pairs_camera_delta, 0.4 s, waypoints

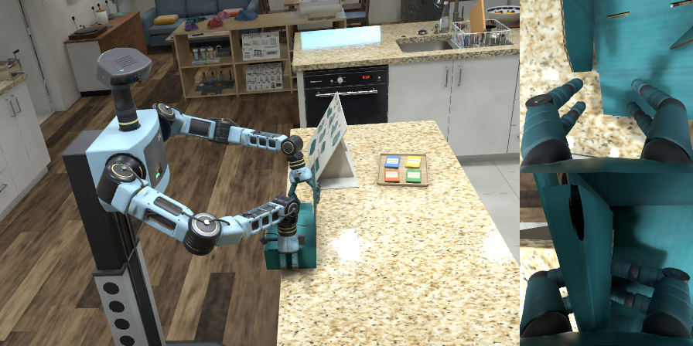R 100 314 1659, 9 94 33, 8 -33 94, 2, tips 19 -9 107, 19 10 106, -19 10 106, -19 -9 107. L 180 106 1944, 27 95 17, -94 22 27, 63, tips 19 40 131, 19 -38 131, -19 -38 131, -19 39 131. Base. Camera 1969, -10 -88 -46

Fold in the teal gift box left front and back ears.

R: position x=+1 y=+9 z=+4 rotation rx=+0.0 ry=+0.0 rz=+0.1 grip=-2 thumb thumb_x=+0 thumb_y=+12 thumb_z=-9 index index_x=+0 index_y=-17 index_z=-14 middle middle_x=+0 middle_y=-18 middle_z=-15 ring ring_x=+0 ring_y=+19 ring_z=-17 | L: position x=-12 y=+11 z=-16 rotation rx=+1.9 ry=+4.9 rz=+4.4 grip=+37 thumb thumb_x=+0 thumb_y=+21 thumb_z=+0 index index_x=+0 index_y=-23 index_z=+0 middle middle_x=+0 middle_y=-23 middle_z=+0 ring ring_x=+0 ring_y=+22 ring_z=+0 | base forward=+0 left=+0 turn_left=+0.0
